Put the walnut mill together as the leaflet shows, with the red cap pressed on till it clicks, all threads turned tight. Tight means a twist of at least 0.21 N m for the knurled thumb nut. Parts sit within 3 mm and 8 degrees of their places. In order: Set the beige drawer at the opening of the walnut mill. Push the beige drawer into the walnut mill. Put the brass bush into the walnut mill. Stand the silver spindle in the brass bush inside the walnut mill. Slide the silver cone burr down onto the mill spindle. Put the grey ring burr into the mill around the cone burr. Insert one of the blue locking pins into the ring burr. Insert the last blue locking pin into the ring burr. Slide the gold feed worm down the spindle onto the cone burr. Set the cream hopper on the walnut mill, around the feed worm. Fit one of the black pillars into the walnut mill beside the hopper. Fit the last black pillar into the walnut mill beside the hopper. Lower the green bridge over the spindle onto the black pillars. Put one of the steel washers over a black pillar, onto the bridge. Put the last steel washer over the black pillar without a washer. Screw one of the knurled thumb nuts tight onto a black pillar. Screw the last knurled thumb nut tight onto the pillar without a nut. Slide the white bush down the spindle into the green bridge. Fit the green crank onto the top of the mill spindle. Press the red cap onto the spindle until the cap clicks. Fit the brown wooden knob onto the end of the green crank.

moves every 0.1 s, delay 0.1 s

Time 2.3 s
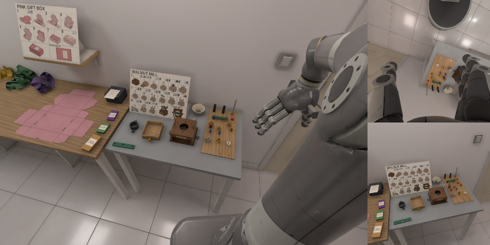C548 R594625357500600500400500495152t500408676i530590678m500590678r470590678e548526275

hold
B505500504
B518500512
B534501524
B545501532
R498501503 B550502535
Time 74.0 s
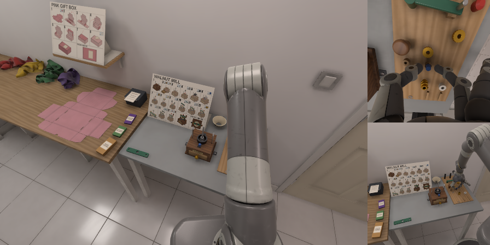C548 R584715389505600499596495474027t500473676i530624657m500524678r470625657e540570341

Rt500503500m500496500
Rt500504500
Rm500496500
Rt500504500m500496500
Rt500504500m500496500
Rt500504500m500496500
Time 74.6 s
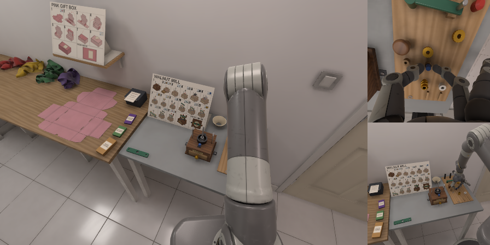C548 R584715389505600499596495474018t500478675i530624657m500519678r470625657e540569341

Rt500504500m500496500
Rt500504500m500496500
Rt500504500m500496500
Rt500501500m500498499
Rt500503498i500498502m500494497r500496503
Rt500506497i500493506m500489495r500493506
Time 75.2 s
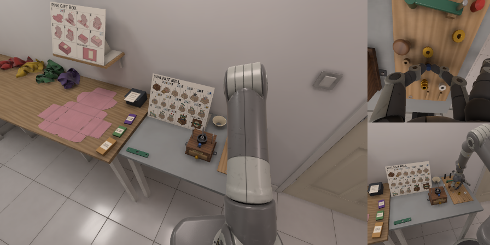C548 R584715389505600499596495474010t500482676i530624657m500515678r470624657e540569341

R500499500r500493506
R499489500t500506498i500492506r500492506
R496478501t500506498i500492506r500492506
R484474504i500492506r500492506
R472476509i500492505r500492505
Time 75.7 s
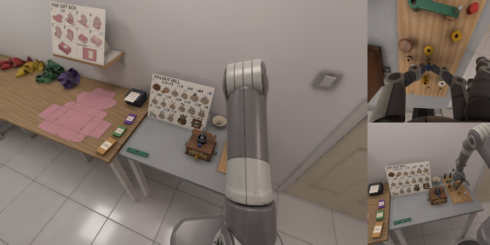C548 R582709389505600499596495474008t500482675i530614666m500514677r470613666e539566340

R462479513i500492505r500492505
R457481514i500493504r500492505
R455481514i500492504r500492505
R455482514
R455482514i500494503
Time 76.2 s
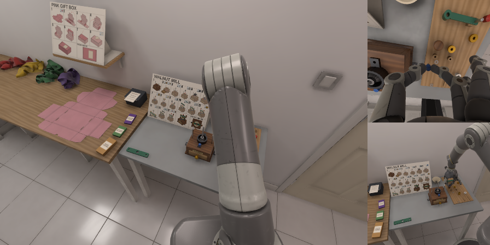C548 R560697396505600499596495474008t500482675i530602673m500514677r470601674e525560334

R456482514i500494503
R457482515
R459485514
R465492511
R474499508
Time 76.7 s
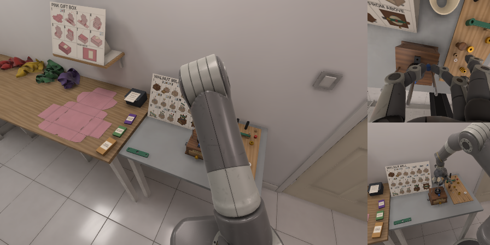C548 R537688404505600499596495474008t500482675i530595676m500514677r470599675e512559330

R485506505
R494510503
R498510501
R500508500
hold
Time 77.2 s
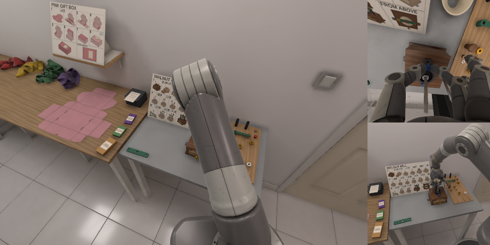C548 R531692406505600499596495474008t500482675i530595676m500514677r470599675e508562331

hold
R500500500
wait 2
R500502500500500499500
R500504500499500499500
R499506500
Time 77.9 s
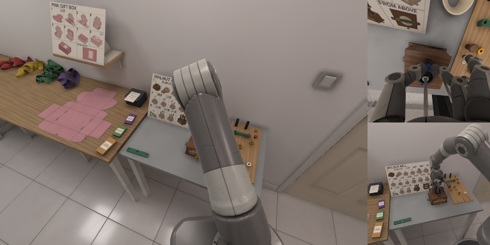C548 R531693406505600499596495474008t500482675i530595676m500514677r470599675e507563332

R500506500
R500505500
R500507500
R500510500
R500510500
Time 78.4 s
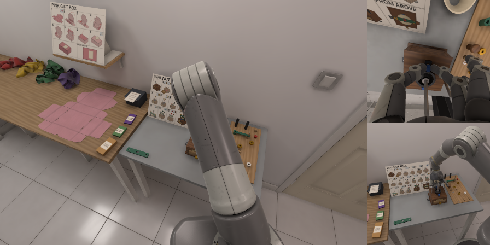C548 R531696406506600498596494474007t500483675i530595676m500513677r470599675e507565333

hold
Rt500504499m500493498
Rt500504499
hold
Rt500492502i500523486m500512503r500521486
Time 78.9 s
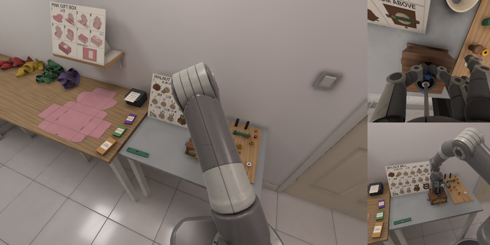C548 R531698406506600498596494474000t500487674i530595676m500507675r470599675e507566334

R500500500t500483502m500520503
R500501500t500482502m500521503
Ri500514489r500511491
R500498500i500509493
R501492500t500496500
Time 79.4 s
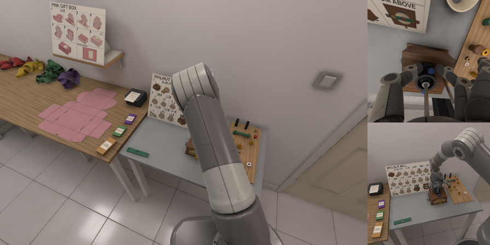C548 R531699406506600498596494474032t500472676i530619662m500527678r470620661e507567334

R504486499500499500500
R516482496500494500500t500499500
R530480493500489500500
R542480490500485500500
R547482487500483501500
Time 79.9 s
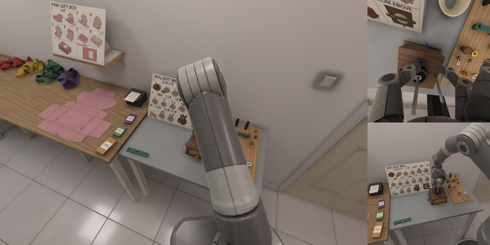C548 R538691404506600499598494483038t500468676i530625657m500529679r470624657e512561331

R549489482499482501500
R549498477500482500500
R542512472500482500500
R534523468500483500500
R528531466500483500500
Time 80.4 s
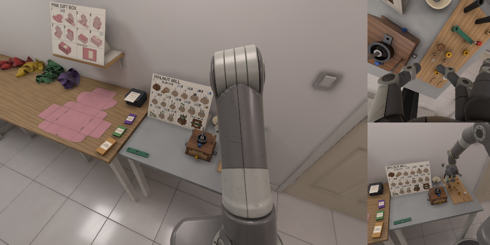C548 R563688393505600501598495517038t500468676i530625657m500529679r470624657e529552327

R524533465500483500500
R521532467500484500500
R518528472500487501500
R512523482500492501500
R507517491500496500500
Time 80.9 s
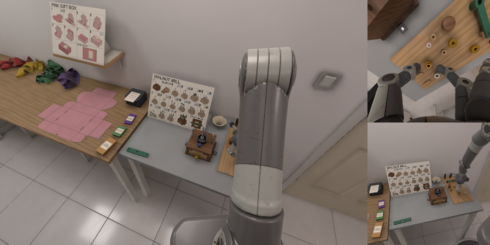C548 R576705375504600502589496546038t500468676i530625657m500529679r470624657e545553328

R502509497
hold
R500499500500500500500
hold
R500499502
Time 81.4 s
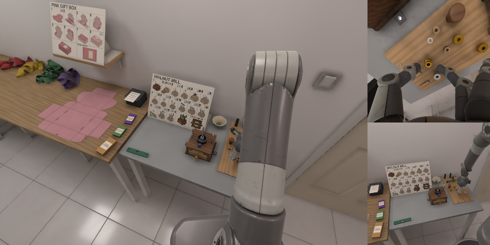C548 R577710373503600502587496550038t500468676i530625657m500529679r470624657e548555330

R497493510500503500500
R493485519500505500500
R487479529500507501500
R482478536499509501500
R478478541499510501500
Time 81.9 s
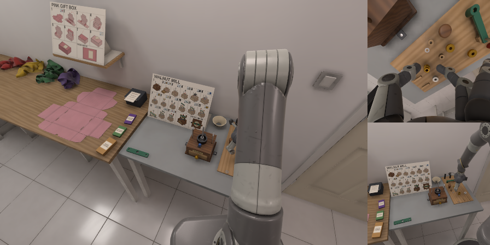C548 R573703383502600502591497542038t500468676i530625657m500529679r470624657e543555330

R475479542500511501500
R475479542500511501500
R474481540499510501500
R471487534500510501500
R469496525500509501500
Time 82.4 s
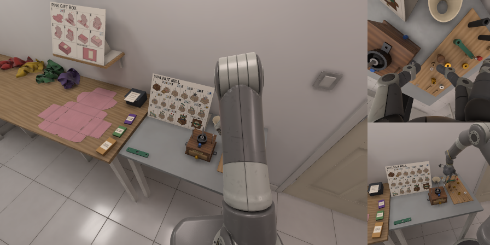C548 R560692405501600500597499522038t500468676i530625657m500529679r470624657e531559334

R473501514500507501500
R481504506500504500500
R491503502501502500500
hold
hold
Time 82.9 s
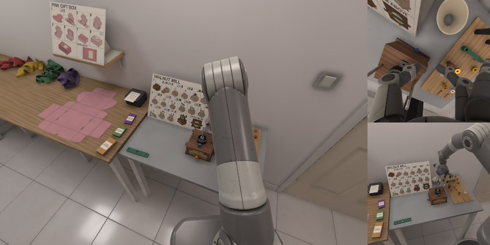C548 R549692411500600500599500513038t500468676i530625657m500529679r470624657e524563336

R499501501498503500500t500504500m500495500
R497502502496506501500t500505500
R495503504495508501500t500502500m500498500
R495503504495510501500t500504499i500499501m500494498r500499501
R493504504494512501500t500502500i500499500m500498500r500500499
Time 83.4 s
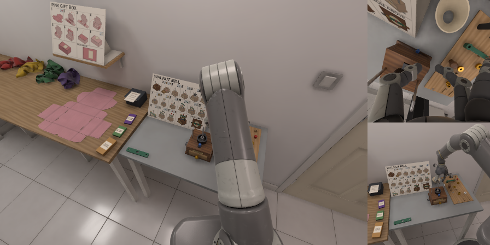C548 R548693412499600494600501503030t500472676i530625657m500526679r470624657e524567339

R493504504493513500500t500503499m500495498r500499500
R494504505493512500500t500505499i500497502m500492498r500497503
R494504505493512501500t500501500i500503497m500501500r500503497
R494505504494512501500i500503497
R495505504494512501500t500498501i500507494
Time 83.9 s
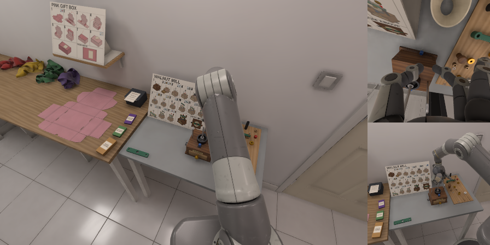C548 R544695415495598482598501479021t500475675i530618663m500520677r470622660e522577345

R496504503495510501500
R497505502496507501500
R495509501497504501500i500504496
R494514501
R494517500500501500500
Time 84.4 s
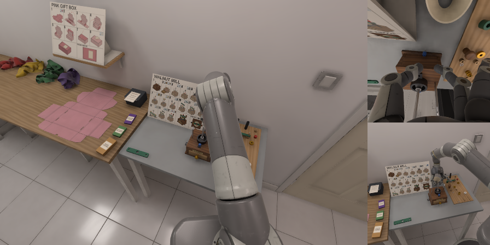C548 R541699416491596475594500465026t500474676i530623659m500523678r470624657e524585349

R495517499i500504496
R496517499i500503497
R496517500
R496516500
R497514499i500503497
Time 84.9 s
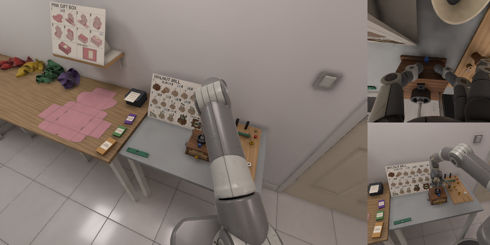C548 R539709415491596475593500464026t500474676i530620661m500523678r470624657e523591351

R498508499
hold
Ri500503497
hold
R500501500i500503497
R500505500i500503497
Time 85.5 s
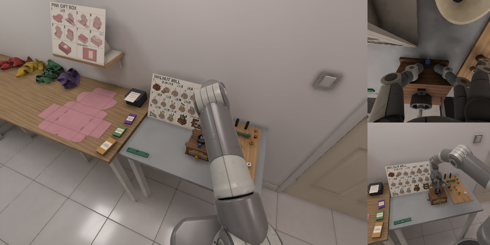C548 R538712415491597476593500464026t500474676i530618663m500523678r470624657e522593351

R499509499i500503497
R499510498
R499508499
R500507499
R500507499i500506495
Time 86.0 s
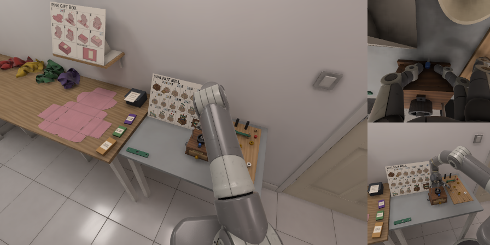C548 R538716415491597476593500464026t500474676i530616665m500523678r470624657e522595352

hold
hold
Ri500505496
Ri500505496
R500501499t500504500i500506494m500497500
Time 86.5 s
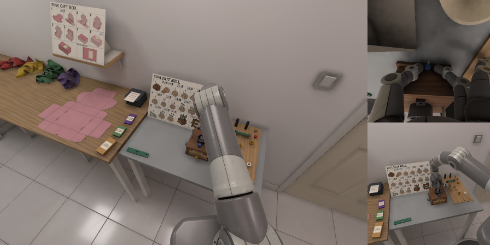C548 R538717415491597476593500464026t500474676i530619662m500523678r470624657e522596352

R500501499500501500500t500505500m500496500
R500501499500502500500
Rt500505500m500496501
Rt500505500m500496501
Rt500505500m500495500
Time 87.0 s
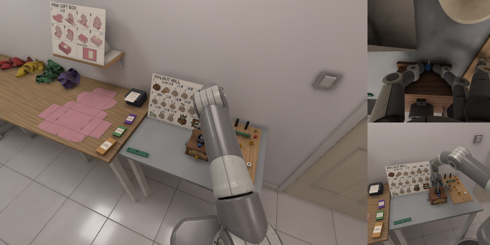C548 R537717415490597476593500462018t500478676i530620661m500520678r470624657e522596352

Rt500506500m500494500
Rt500506500m500494500
Rt500503500m500498500
Rt500503498i500504496m500495497r500499501
Rt500506497i500501499m500491495r500494505
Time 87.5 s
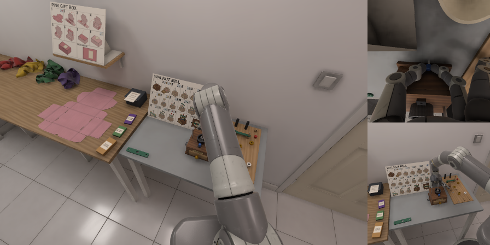C548 R537717415490597476593501462009t500482677i530619662m500515679r470624657e522596352

Ri500496503m500490496r500493506
R501500499t500507498i500494505r500492506
R501499499i500494504r500492506
R500497500i500496502r500492506
R500496500i500497502r500492505
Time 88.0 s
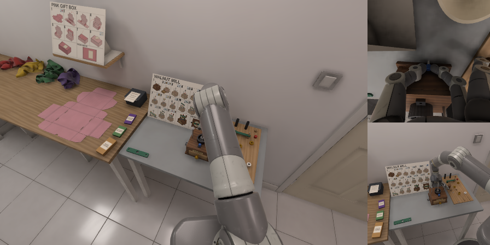C548 R538717414490597476593500462008t500483676i530612668m500514678r470616664e522595352

R500494500i500493504r500492505
R500493501i500492505r500492505
Ri500495503r500492505
Ri500496502r500492505
Rr500492504
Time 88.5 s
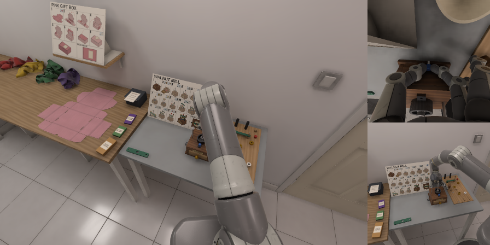C548 R538715415490597476593500462007t500483676i530603673m500514678r470604672e522594352

hold
Ri500497501
R500498500i500497501r500498501
R500497501
R501496501i500496501
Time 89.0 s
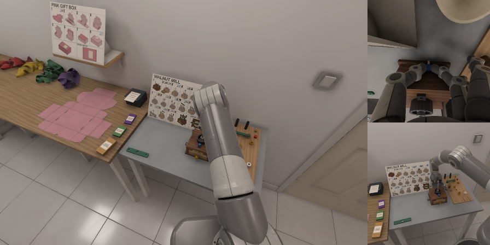C548 R538715415490597476593500463007t500483676i530598675m500514678r470596676e522594352

R501497501
hold
R500499500
hold
hold
R500491501497501501500
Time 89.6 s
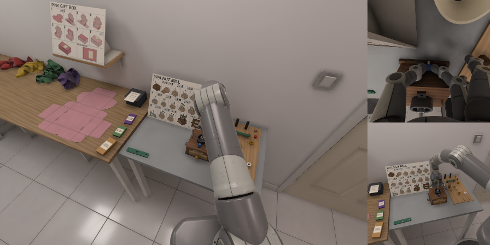C548 R538713415490597476593500463007t500483676i530594676m500514678r470595676e522593351

R501481502495502502500
R502477503494502503500
R501477502493502504500
R500478502492502504500
R500479501491502504500
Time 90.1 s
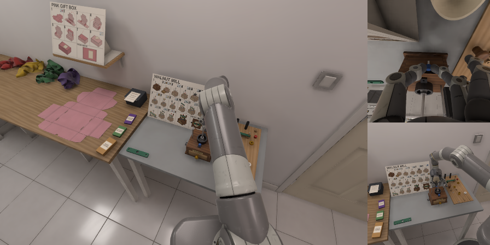C548 R538703416485593467591501459007t500483676i530594676m500514678r470595676e526595352

R500481500490503505500
R499482499490503505500
R496488495492502504500
R493493490495501502500
R490497487
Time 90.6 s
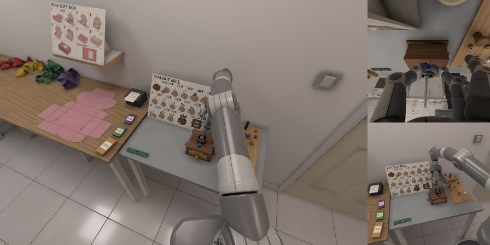C548 R537694415476586454589501455007t500483676i530594676m500514678r470595676e534603355

R490499486
R492501488
R494501491
R496502494
R498503496
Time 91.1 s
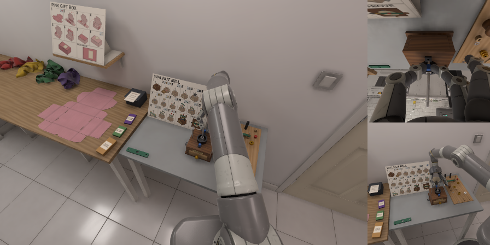C548 R532693409476585453589501455007t500483676i530594676m500514678r470595676e529595353

hold
hold
hold
R499501500
R499503500
hold
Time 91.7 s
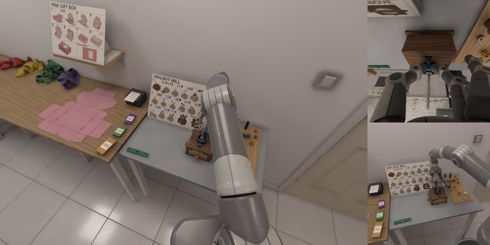C548 R532694408476585453589500455007t500483676i530594676m500514678r470595676e528595353

hold
hold
R500500501
R500501501
R500502500
R500502500
